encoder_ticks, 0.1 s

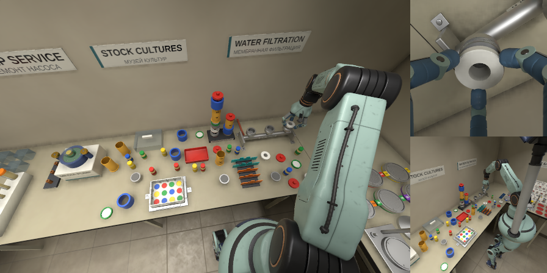R joints 34 53 69 4 54 -62, 516 -356 124, 1 0 -100, 90 44 1, 45, tips 0 -30 146, 27 16 146, -26 15 146. Torso joints 307. Base. Head -9 54. Camera 42 199 769, 58 -9 -81, -15 -99 0
2436,2646,2831,2096,2662,1337,45,0,-30,146,27,16,146,-26,15,146,307,0,0,2048,1950,2667

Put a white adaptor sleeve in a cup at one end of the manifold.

2436,2653,2832,2096,2653,1337,30,0,-22,144,16,9,142,-16,8,142,307,0,0,2048,1951,2667
